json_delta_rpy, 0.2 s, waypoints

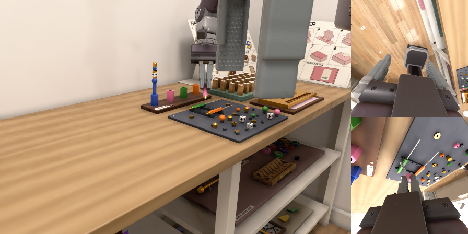R 339 -453 80, 7 41 -91, -98 22 2, 11. L 470 197 254, 0 0 -100, 0 -100 0, 94. Base. Camera 576 457 303, -15 -93 -33, -99 15 3

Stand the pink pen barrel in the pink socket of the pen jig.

{"right": {"position": {"x": 2.9, "y": -6.3, "z": 1.3}, "rotation": {"roll": -4.8, "pitch": 1.3, "yaw": 7.9}, "grip": 0.08}, "left": {"position": {"x": -0.2, "y": 0.1, "z": 0.1}, "rotation": {"roll": -0.1, "pitch": -0.1, "yaw": 0.0}}, "base": {"forward": 0.3, "left": 0.3, "turn_left": 0.0}}
